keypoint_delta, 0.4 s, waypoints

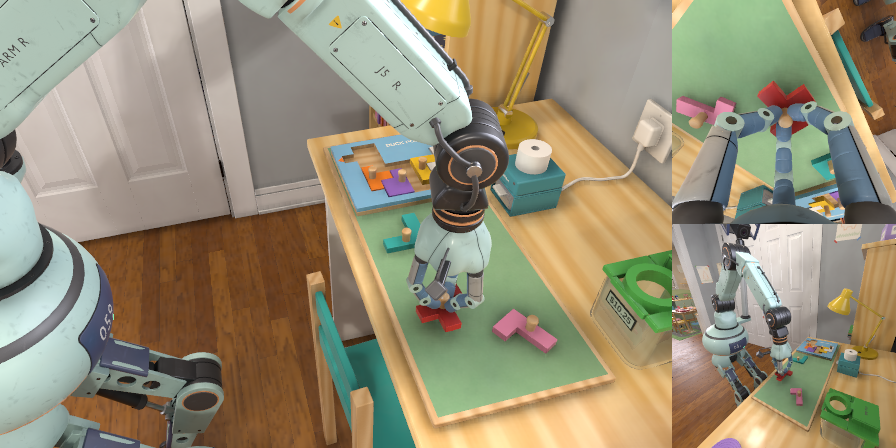R 128 576 473, 0 100 0, -62 0 79, 7, tips 0 -11 145, 12 6 146, -9 5 146. Base. Camera 641, -3 68 74, 100 4 0

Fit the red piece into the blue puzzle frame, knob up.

R493473526496501506505501494t500513493i482490488m518490488 B500500500
